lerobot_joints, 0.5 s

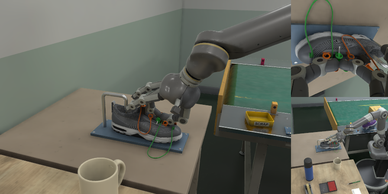R joints -9 5 10 111 -41 44 9, 637 107 88, 56 -12 -82, 80 35 49, 0, tips 0 -12 158, 30 94 176, 0 8 160, -30 94 176. Torso joints 540. Camera 279 761 452, 49 -79 -37, -85 -53 1
{"j1.pos": -9.1, "j2.pos": 5.0, "j3.pos": 9.7, "j4.pos": 110.5, "j5.pos": -41.4, "j6.pos": 43.5, "j7.pos": 8.6, "grip.pos": 0, "thumb_x.pos": 0.0, "thumb_y.pos": -12.4, "thumb_z.pos": 157.9, "index_x.pos": 30.3, "index_y.pos": 94.4, "index_z.pos": 176.2, "middle_x.pos": 0.0, "middle_y.pos": 8.0, "middle_z.pos": 160.5, "ring_x.pos": -30.3, "ring_y.pos": 94.3, "ring_z.pos": 175.9, "t1.pos": 540.5}

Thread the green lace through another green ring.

{"j1.pos": -9.1, "j2.pos": 5.0, "j3.pos": 9.7, "j4.pos": 110.5, "j5.pos": -41.4, "j6.pos": 43.6, "j7.pos": 8.6, "grip.pos": 7, "thumb_x.pos": 0.0, "thumb_y.pos": -17.6, "thumb_z.pos": 157.8, "index_x.pos": 30.3, "index_y.pos": 123.2, "index_z.pos": 158.4, "middle_x.pos": 0.0, "middle_y.pos": 16.6, "middle_z.pos": 160.3, "ring_x.pos": -30.3, "ring_y.pos": 124.4, "ring_z.pos": 157.0, "t1.pos": 540.5}
